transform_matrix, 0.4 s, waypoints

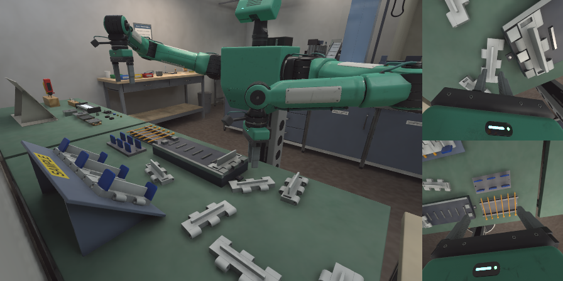R 576 -342 308, 0 0 -100, 0 -100 0, 110. L 502 266 95, 0 1 -100, -66 -75 -1, 26. Base. Camera 1035 563 409, -69 -62 -38, -66 75 0
right matrix: 1.000 0.000 -0.002 0.576 0.000 -1.000 0.001 -0.342 -0.002 -0.001 -1.000 0.308; gripper: 0.110
left matrix: 0.749 -0.662 0.003 0.502 -0.662 -0.749 0.009 0.266 -0.004 -0.009 -1.000 0.095; gripper: 0.026
base: 0.000 0.000 0.000

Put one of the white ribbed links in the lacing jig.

right matrix: 1.000 0.000 -0.002 0.577 0.000 -1.000 0.000 -0.342 -0.002 0.000 -1.000 0.308
left matrix: 0.805 -0.593 0.006 0.504 -0.593 -0.805 0.003 0.271 0.003 -0.006 -1.000 0.030
